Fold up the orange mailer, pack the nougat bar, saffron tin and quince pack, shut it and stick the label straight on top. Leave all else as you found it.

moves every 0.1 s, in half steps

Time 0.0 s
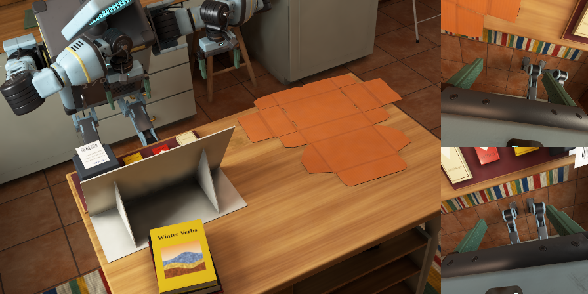C540 R407753618501600500408501460110e342711576 L479752649500600500409500460110e514721714

hold
R500502500 L500502500
Re498496501 Le499494503
Re498490501 Le498486505
Re496488502 L500500500e499480507
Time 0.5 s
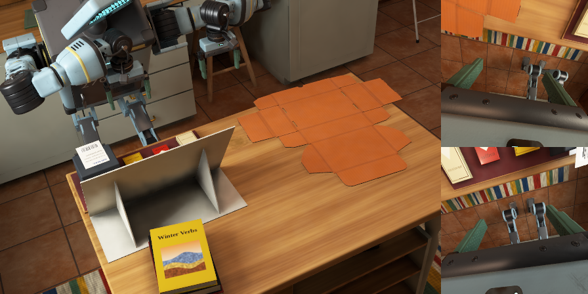C540 R407753618501600500408501460110e342709577 L479753649500600500409500459110e514719715

Re496486502 Le499478507
Re496484502 Le499476507
Re496482502 Le497474508
Re496484502 L500500500e499476507
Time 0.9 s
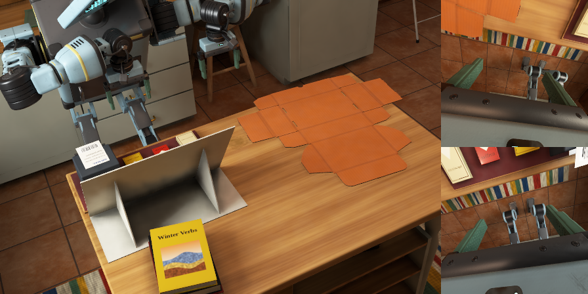C540 R407753618501600500408501460110e341706577 L479753649500600500409500460110e513714717

R500500500e498484501 L500498500e498476505
Re498484501 Le498478505
R500500500e498490501 L500500500e499486503
L500498500e500492504
